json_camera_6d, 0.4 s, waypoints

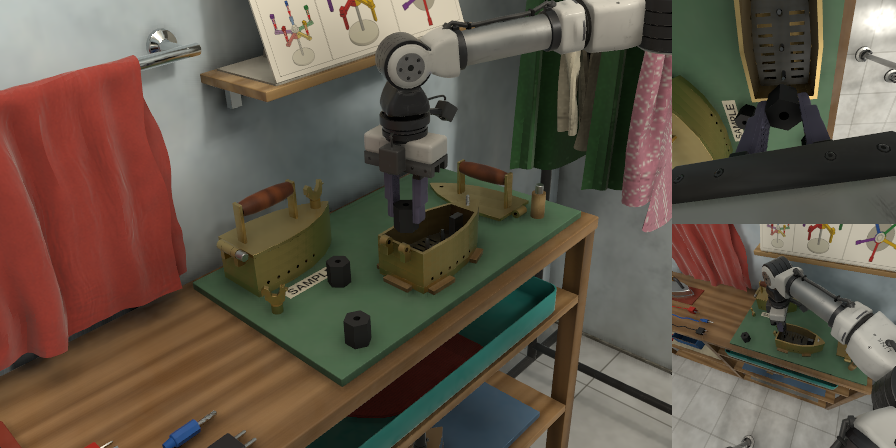R 104 -20 1010, 6 88 47, 80 24 -55, 32. Base. Camera 603, -7 -88 -47
{"arm": {"position": [0.104, -0.020, 1.010], "rotation": [0.597, -0.413, 0.688, 0.800, 0.238, -0.551], "gripper": 0.032}, "base": [0.000, 0.000, 0.000]}

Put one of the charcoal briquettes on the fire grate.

{"arm": {"position": [0.115, -0.012, 1.026], "rotation": [0.583, -0.420, 0.695, 0.810, 0.237, -0.536], "gripper": 0.000}, "base": [0.000, 0.000, 0.000]}
